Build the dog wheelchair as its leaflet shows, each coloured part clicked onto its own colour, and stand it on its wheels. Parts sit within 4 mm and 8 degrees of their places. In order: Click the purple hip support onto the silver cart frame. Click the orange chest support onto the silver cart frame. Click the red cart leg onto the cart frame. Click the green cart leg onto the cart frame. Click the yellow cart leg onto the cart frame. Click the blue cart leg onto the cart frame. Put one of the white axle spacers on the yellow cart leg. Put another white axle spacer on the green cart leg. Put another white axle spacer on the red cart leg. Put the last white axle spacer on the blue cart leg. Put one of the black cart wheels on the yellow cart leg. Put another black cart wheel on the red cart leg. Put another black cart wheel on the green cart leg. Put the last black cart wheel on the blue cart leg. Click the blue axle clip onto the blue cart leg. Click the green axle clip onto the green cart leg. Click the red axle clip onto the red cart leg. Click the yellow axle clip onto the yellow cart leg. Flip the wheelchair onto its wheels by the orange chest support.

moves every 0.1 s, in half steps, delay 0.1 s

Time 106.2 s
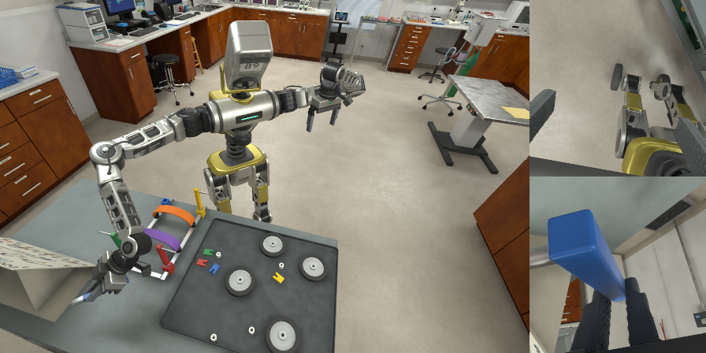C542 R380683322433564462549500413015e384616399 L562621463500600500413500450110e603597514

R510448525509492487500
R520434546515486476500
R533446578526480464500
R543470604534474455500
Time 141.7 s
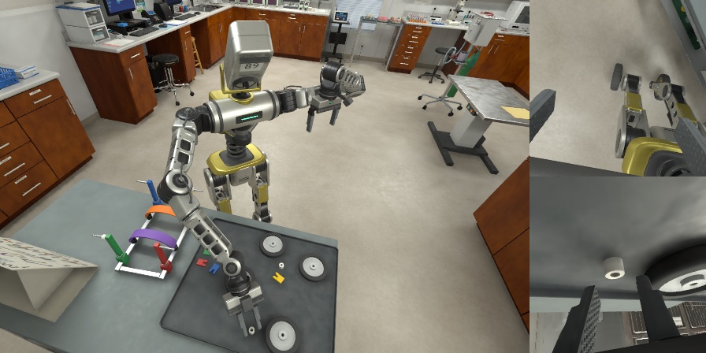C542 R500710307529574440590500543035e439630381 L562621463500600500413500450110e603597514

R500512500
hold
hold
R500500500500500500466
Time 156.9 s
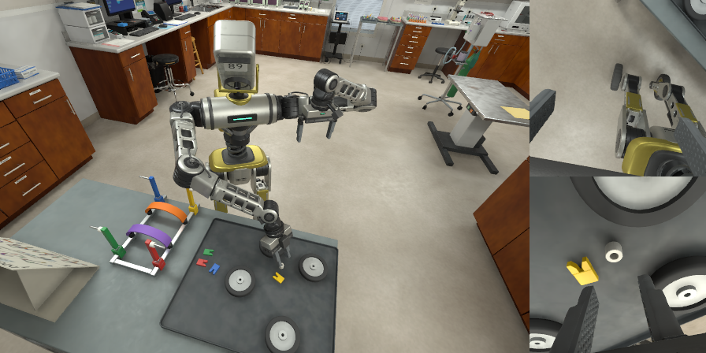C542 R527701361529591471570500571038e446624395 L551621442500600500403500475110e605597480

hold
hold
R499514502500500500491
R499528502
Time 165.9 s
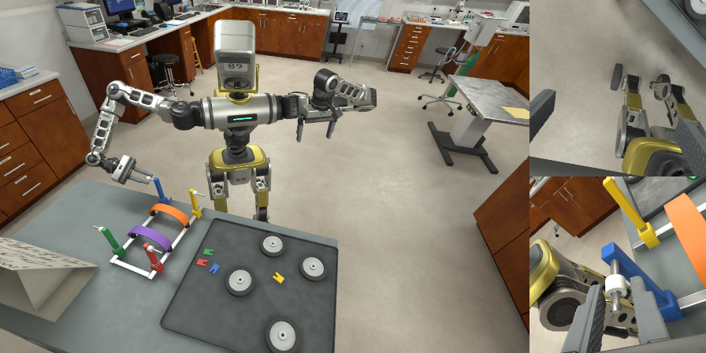C542 R386678439592539491474542413029e357608494 L552621442500600500403500475110e605597480

hold
R498500503
R490500505500504500500
R482500505500508500500
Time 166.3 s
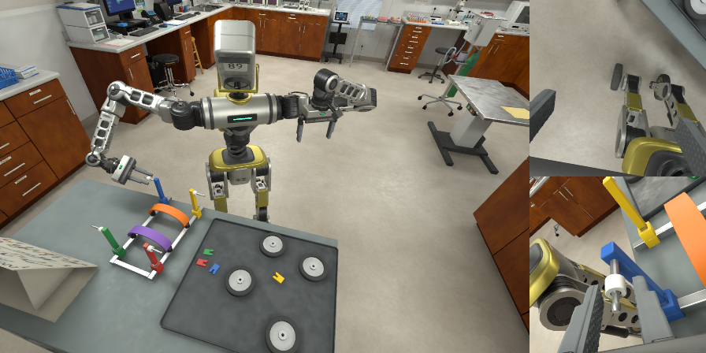C542 R385678439592539490473542414029e357609494 L552621442500600500403500475110e605597480

R482500505500510500500
R487500506500508500500
hold
R497500501
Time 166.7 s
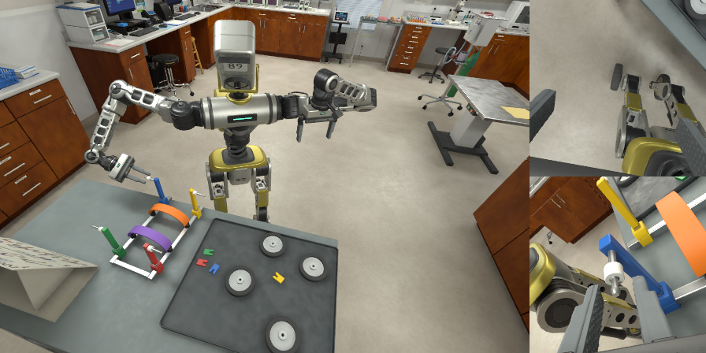C542 R383678441591539485468542415029e358608496 L551621442500600500403500475110e605597480

R500500500500500500484
hold
hold
hold
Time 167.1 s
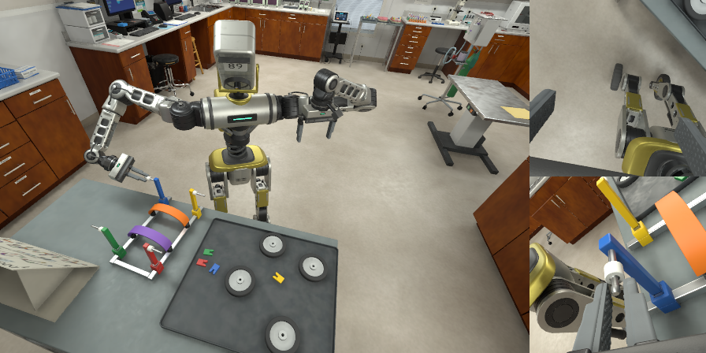C542 R383678441591539485468542415013e358608496 L551621442500600500403500475110e605597480

hold
R504500498
R513500494
R520500491
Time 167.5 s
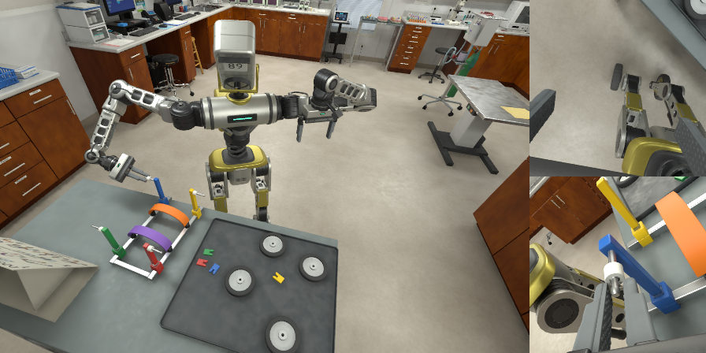C542 R384678440591539485468542415013e358608496 L551621442500600500403500475110e605597480

R522500492
R519500493
R515500495
R509500497
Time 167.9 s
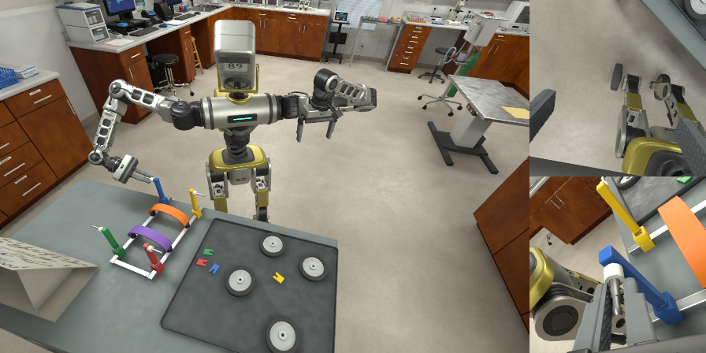C542 R388678438591539485468542415013e358608496 L551621442500600500403500475110e605597480

hold
hold
hold
hold
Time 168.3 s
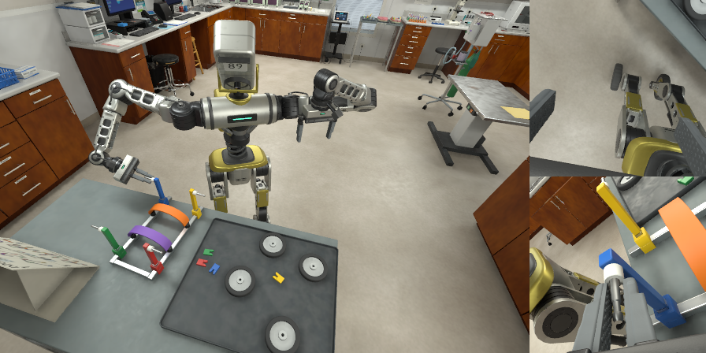C542 R388678438591539485468542415013e358608496 L551621442500600500403500475110e605597480

hold
hold
R500500500498500499522
hold
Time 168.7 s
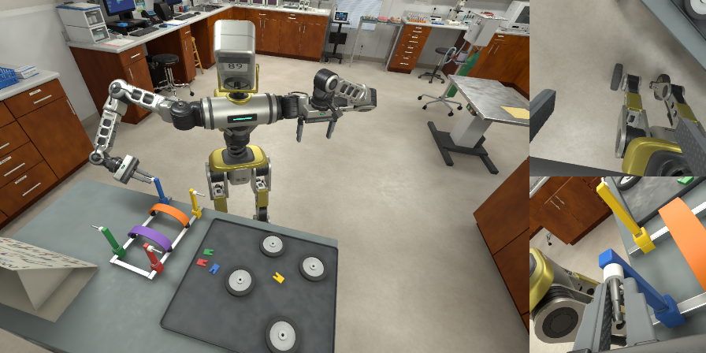C542 R388678438591538485468542415014e358608496 L551621442500600500403500475110e605597480

hold
hold
R492496502
R478490505
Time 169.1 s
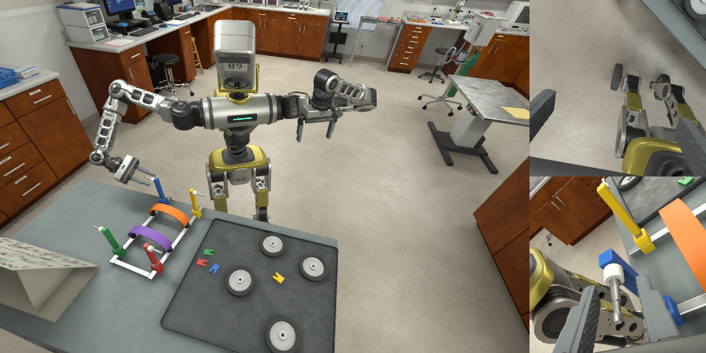C542 R388677438591538485468542415035e358608496 L551621442500600500403500475110e605597480

R464476501498494503500e500498500
R454458490490486508500
R464456472478472512508
R488472452466456516500
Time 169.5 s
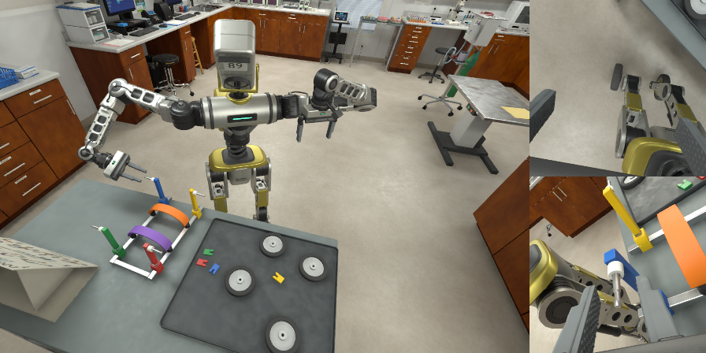C542 R379670436590542492476533409043e357607494 L551621442500600500403500475110e605597480

R508488436459448516500
R520498432455446514500e478526434
R528502430454444513500e481532430
R533506431455444511500
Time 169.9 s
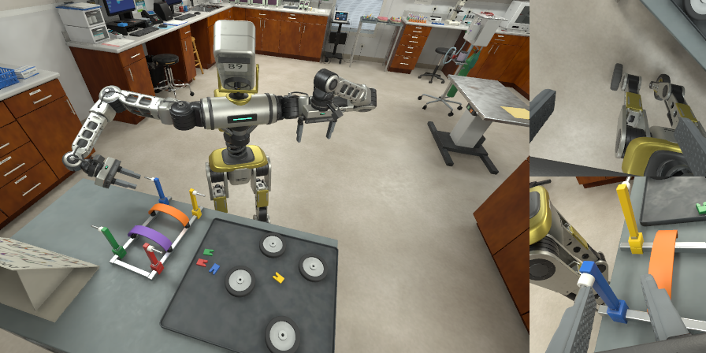C542 R383668422584553512515500401043e353612480 L551621442500600500403500475110e605597480

R540508431455444507500
R546512432455444504500
R555512433454444501500
R559512434455444500500
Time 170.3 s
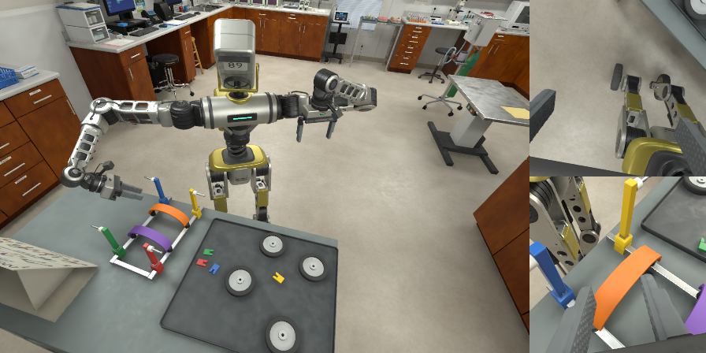C542 R393671407573563526554469422043e351615461 L551621442500600500403500475110e605597480

R565512437456444498500
R572510437456444495500
R580510442455442492500
R585510445456442491500
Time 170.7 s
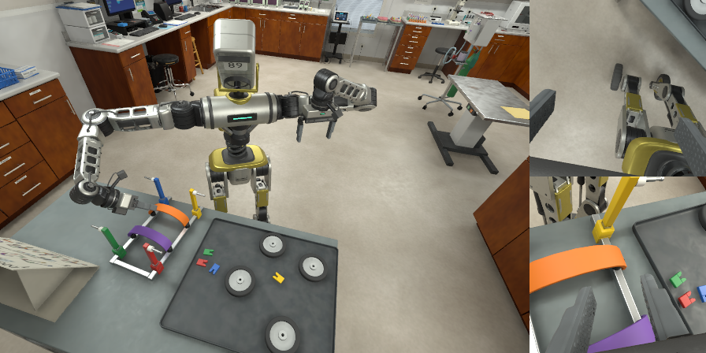C542 R409673393562571533578448466043e355615442 L551621442500600500403500475110e605597480

R590510449457444489500
R596510450458444487500
R602510456457444486500
R608510462458442485500
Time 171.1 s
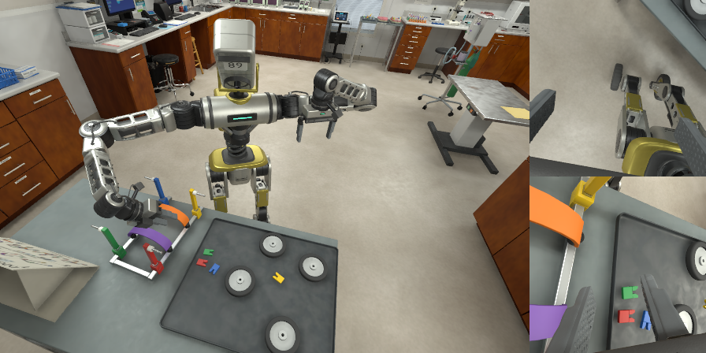C542 R430675382554577534576438519043e364617424 L551621442500600500403500475110e605597480

R613508468459442483500e558500425
R617506473460444481500e564502430 Le501506498
R620504480460444481500
R625506488461444480500
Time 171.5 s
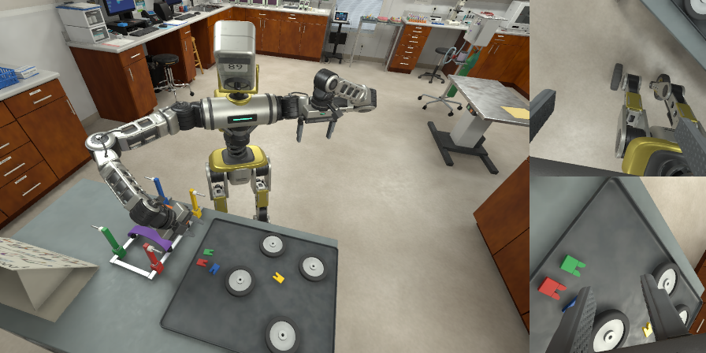C542 R456677377549580533548443566043e378618408 L551621442500600500403500475110e605597480

R628508494459444478500
R630508501460444477500
R630510508462446478500
R630512517463448476500e584516466
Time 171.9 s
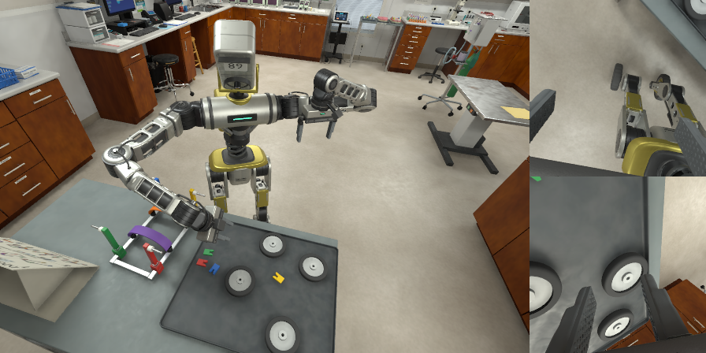C542 R484679377549582530505462593043e396622398 L551621442500600500403500475110e605597480

R628518523464448474500e587518473
R624528530466450476500
R611542531469456478500
R590558530474464481500
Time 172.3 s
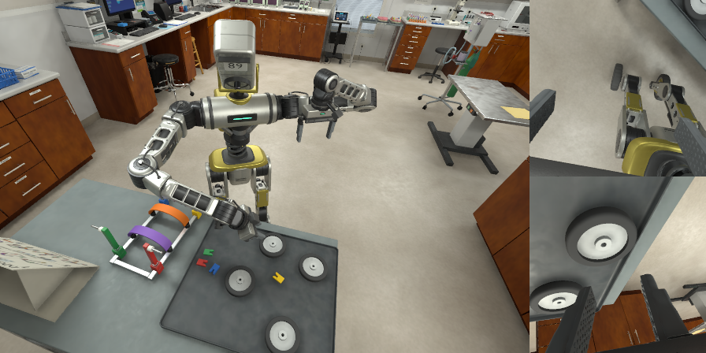C542 R511685383553580529465489593043e416628393 L552621442500600500403500475110e605597480

R560562522483476486500
R527554510491490492500
R508536503497498498500
R500516500
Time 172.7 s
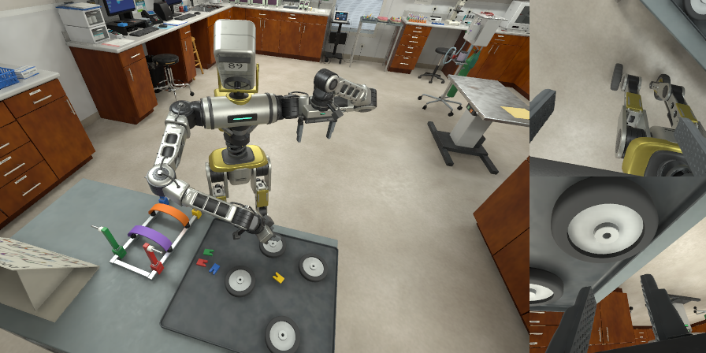C542 R519696386555579528454500589043e423635394 L551621442500600500403500475110e605597480

R500504500500500500500
hold
hold
R498514499
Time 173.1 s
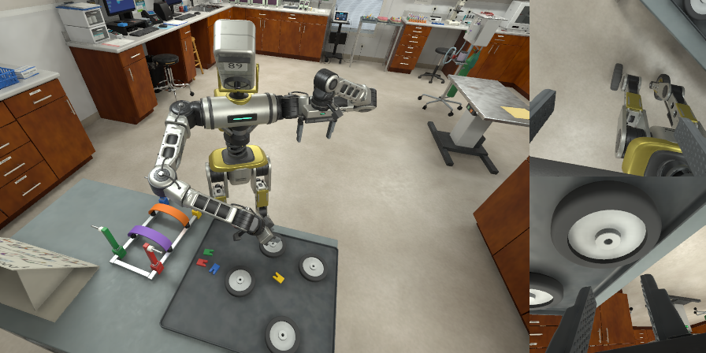C542 R519696386555579528454500589043e423636394 L551621442500600500403500475110e605597480

R498532499
R500548500
R500554500
R501544498
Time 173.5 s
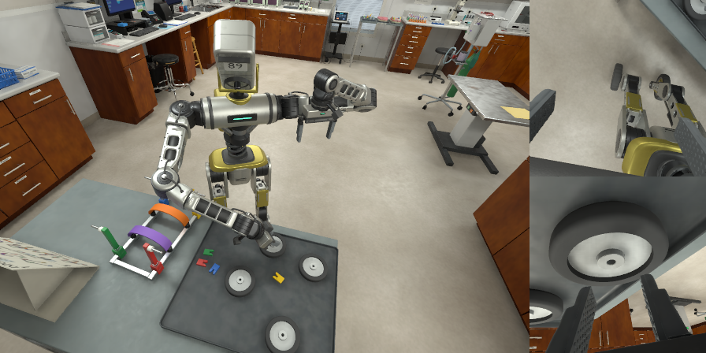C542 R519706386555579528454500589043e425641396 L551621442500600500403500475110e605597480

R500528500
R500512500
R498504499
hold
hold
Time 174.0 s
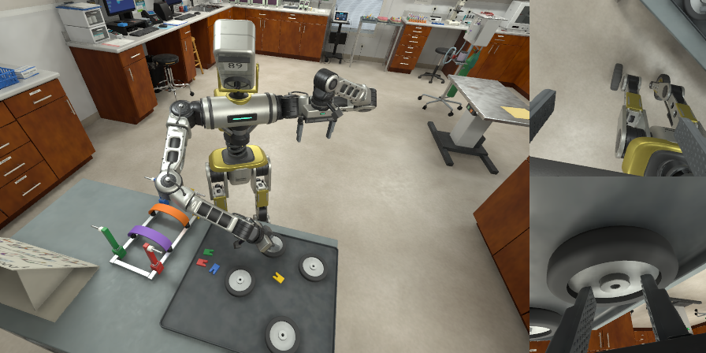C542 R519709386555579528454500589043e426643397 L551621442500600500403500475110e605597480

R498504499499500502460
R498504499499500502460
R498504499500500500462
R500504500500500500500
hold
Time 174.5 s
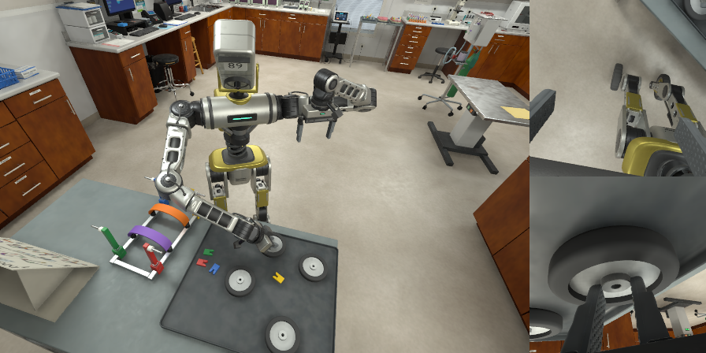C542 R519709386555579528454500589025e426643397 L551621442500600500403500475110e605597480

hold
R498488499
R497470501501500503500
R486450507501502513500
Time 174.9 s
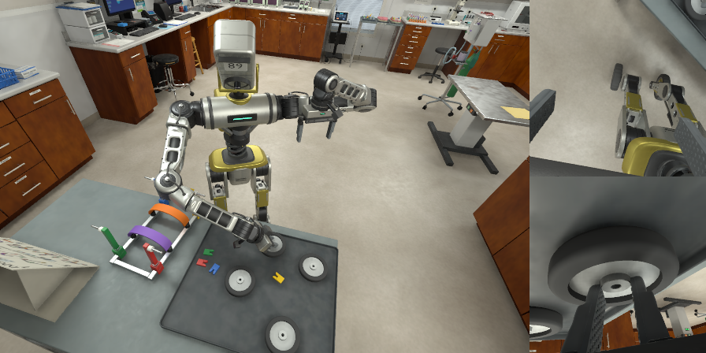C542 R519706386554579528454499589025e425641396 L552621442500600500403500475110e605597480

R465442520503506528500
R438448534508510550500
R416456546512514567500e509410482
R405454555513514572500
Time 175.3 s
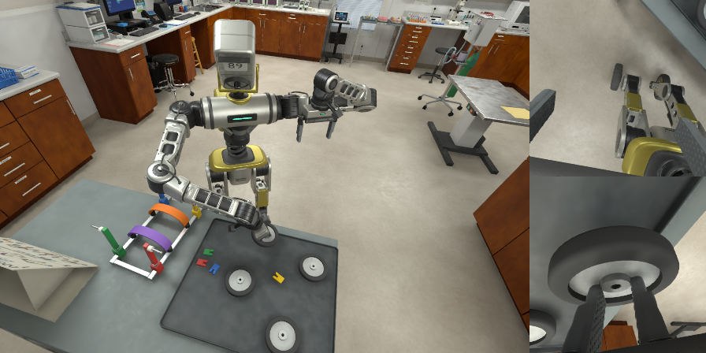C542 R507695392527592530464481591025e424625392 L551621442500600500403500475110e605598480

R400446559513514575500
R398436563512514577500
R398428565512514577500
R403416569513514575500
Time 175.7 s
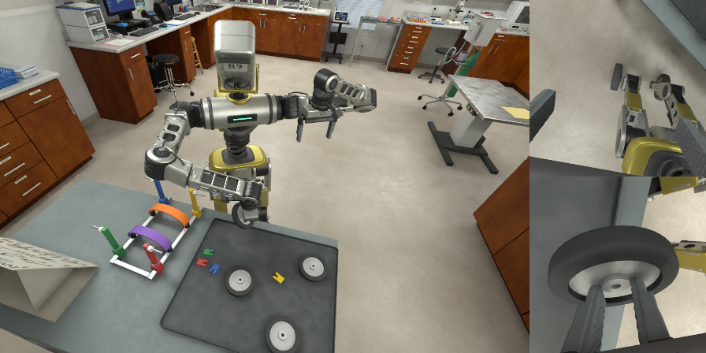C542 R485682406479590538492460591025e428611391 L551621442500600500403500475110e605598480

R408408569513516575500
R415404569511514571500
R426410564511512564500e518450509
R445436548509508549500e518448512
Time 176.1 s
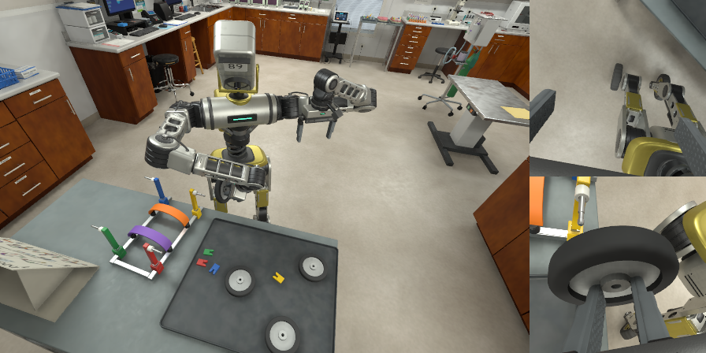C542 R467662420442566548523457587025e431600393 L551621442500600500403500475110e605597480

R463466531507506530500e512470508
R482486517505504515500e501488503
hold
hold
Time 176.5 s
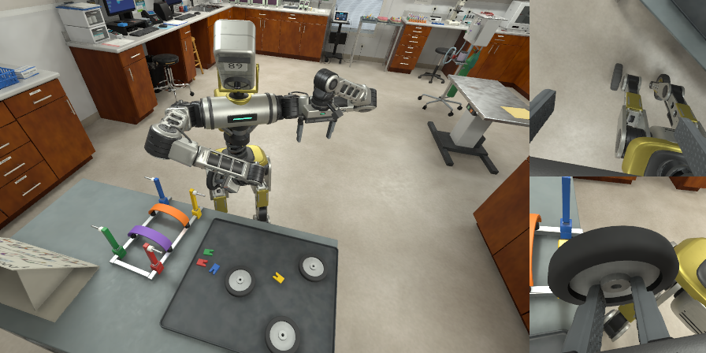C542 R462658424435556552532458585025e432596394 L551621442500600500403500475110e605597480

R500500500
R498502499
R494514494
R491528487
R485544479
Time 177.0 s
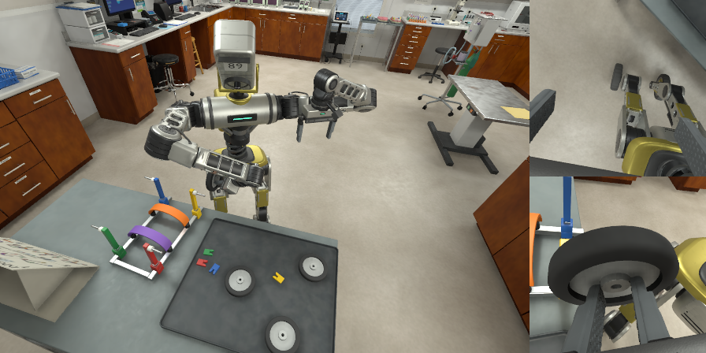C542 R461661423435556552532458585025e432598393 L551621442500600500403500475110e605597480

R482554472
R482554472
R484550473
R487540480
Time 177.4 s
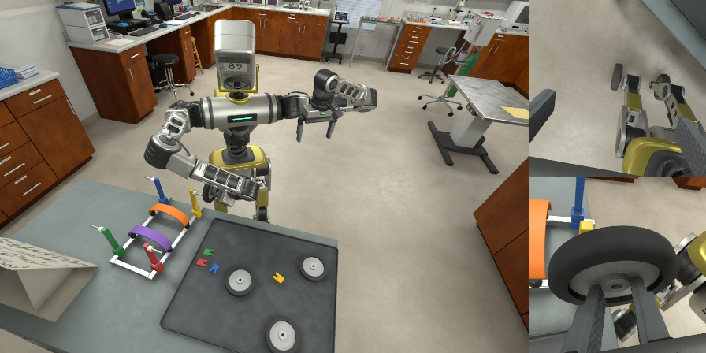C542 R457672417435556552532458585025e430605392 L551621442500600500403500475110e605597480

R488530485
R491520492
R492510497
R493504500
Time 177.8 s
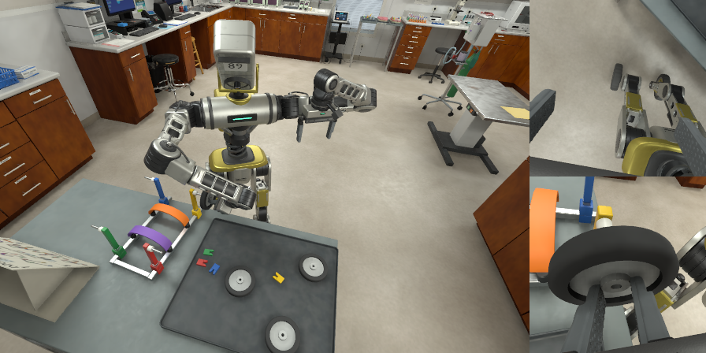C542 R455677415435556552532458585025e429608392 L551621442500600500403500475110e605597480

R491500503
R490500505
R491500503
R491500503
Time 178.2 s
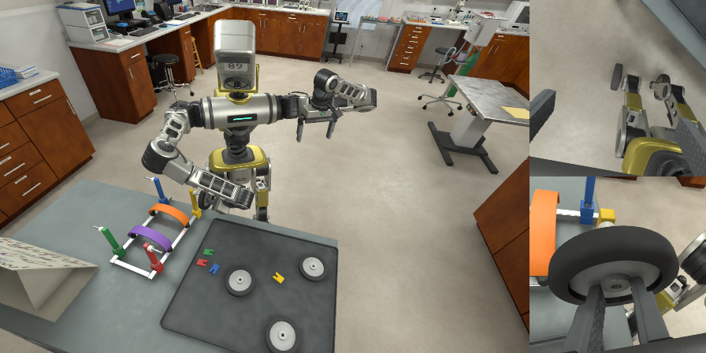C542 R453677416435556552532458585025e428608391 L551621442500600500403500475110e605597480

R491500503
R491500503
R488500504
R485500505
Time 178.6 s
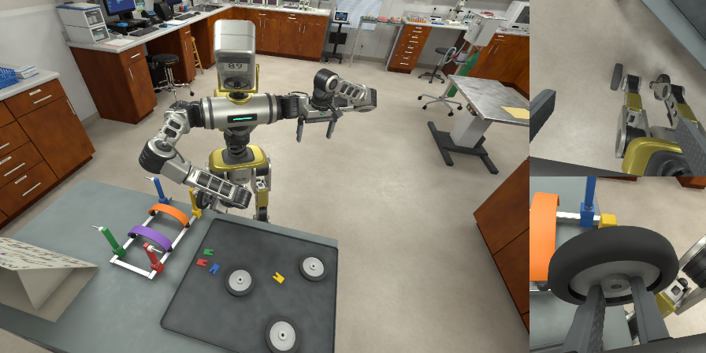C542 R450677417435556552532458585025e426607391 L552621442500600500403500475110e605597480

R485500505
R491500503
hold
hold
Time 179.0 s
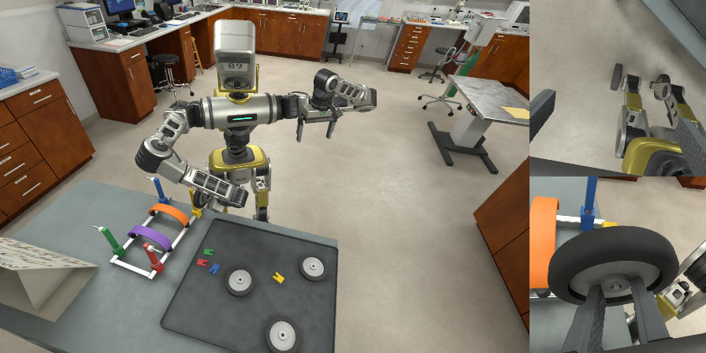C542 R448677417435556552532458585025e424607392 L551621442500600500403500475110e605597480

hold
R500500500500500500513
hold
hold
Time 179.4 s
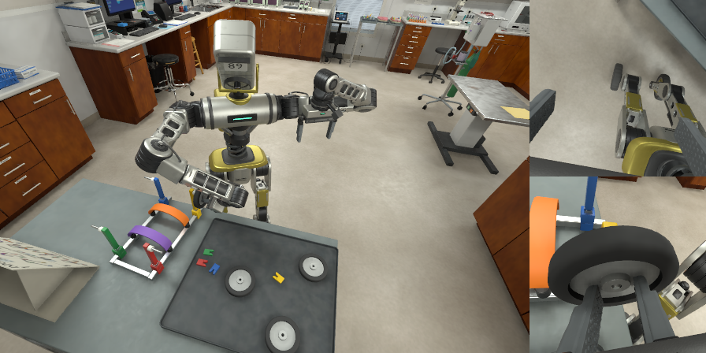C542 R448677417435556552532458585038e424607392 L551621442500600500403500475110e605597480

hold
R496500502
R484498506e492490502
R476498508
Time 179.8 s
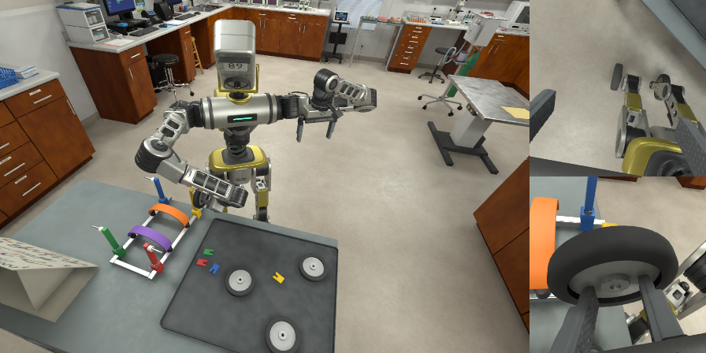C542 R447677418435556552532458585038e423606392 L552621442500600500403500475110e605598480

R480500509
R487500506
hold
hold
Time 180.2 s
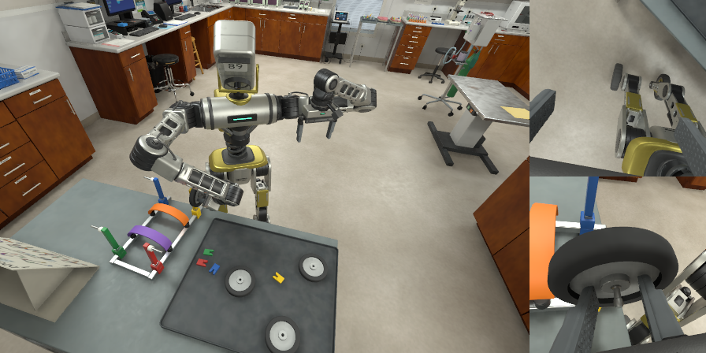C542 R444677419435556552532458585038e420605392 L552621442500600500403500475110e605598480

R510490492
R520482480498500499500
R524478463490504489500
R516478449481510478504
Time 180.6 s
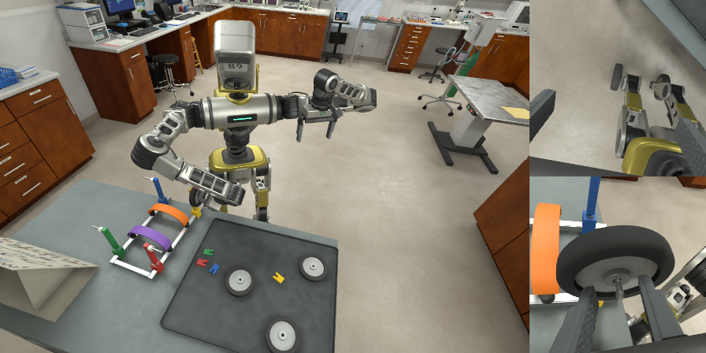C542 R447674415438559551531460586038e421603392 L552621442500600500403500475110e605598480

R496490436468518465500
R477502428458522454500
R469502423454524449500
R472494418454524449500
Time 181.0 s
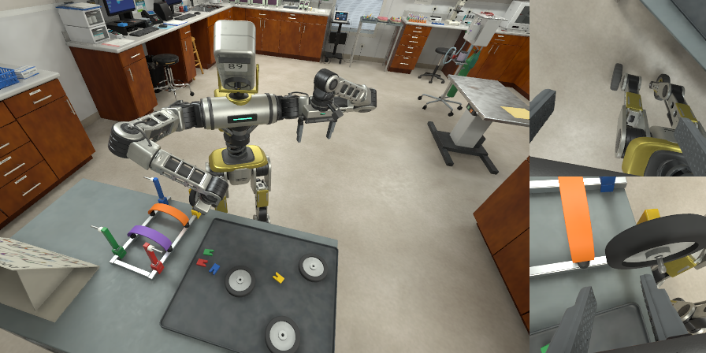C542 R444673399468587537535475590042e398597399 L551621442500600500403500475110e605598480

R474484414457522453500e388496563
R475478420461520458500
R481478440472514470500
R488482464483508482500
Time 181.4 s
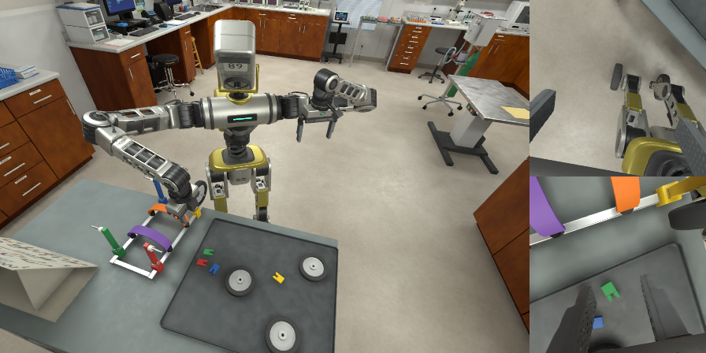C542 R439669383502599512542488590042e377598412 L551621442500600500403500475110e605598480

R495490482491504492500
R499496494
hold
hold
